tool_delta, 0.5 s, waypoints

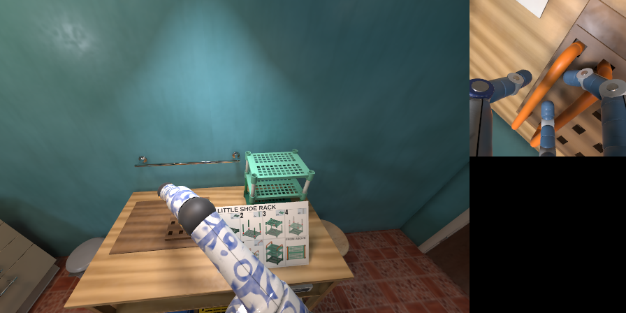R -192 727 510, 39 91 16, -91 41 -8, 44, tips 0 -30 147, 26 15 146, -26 15 147. Base. Camera 826, 0 56 83, 100 0 0

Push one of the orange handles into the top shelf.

R501504512500500500498t500503500i498499500m502499500 B500500500
